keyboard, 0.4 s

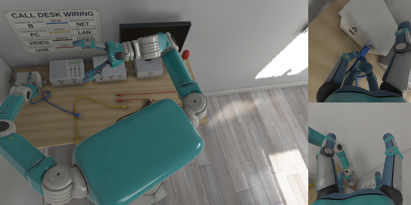R -137 566 410, -95 7 -30, -30 4 95, 126, tips 0 -73 123, 72 0 123, 0 72 123, -72 0 123. L -516 1156 601, -11 82 56, -18 -57 81, 63, tips 0 93 110, 8 0 124, 0 17 79, -8 0 124. Base. Camera 1196, 13 89 44, 99 -15 0

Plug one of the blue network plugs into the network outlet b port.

L> d1 f2 s10 x1 index 14 0 6 ring -12 0 5
